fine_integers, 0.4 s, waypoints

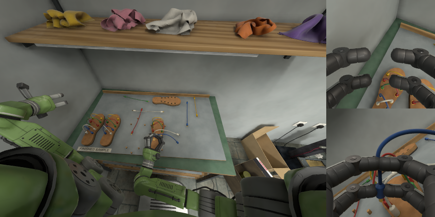R 387 61 126, 97 -19 15, -7 -82 -56, 0, tips 19 -5 129, 18 4 129, -18 10 129, -18 -11 129. L 434 557 332, 74 35 -57, 43 -90 0, 22, tips 19 18 130, 18 -19 130, -18 -19 131, -18 19 131. Base. Camera 107 7 726, 62 4 -78, 6 -100 0
38664,6070,12602,-17214,7279,-21238,0,1949,-535,12933,1842,356,12923,-1842,956,12850,-1842,-1109,12857,43410,55734,33150,-25559,-5769,-13359,2157,1865,1848,13041,1842,-1909,13022,-1842,-1852,13073,-1842,1870,13056,0,0,0

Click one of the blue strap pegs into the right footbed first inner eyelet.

39648,7791,9074,-22032,3863,-22618,0,1847,1792,10813,1842,-3061,9299,-1842,-2502,9679,-1842,2370,9720,43420,55756,33139,-25564,-5766,-13359,2152,1869,1899,13045,1842,-1988,13002,-1842,-1884,13062,-1842,1873,13069,-3,5,4
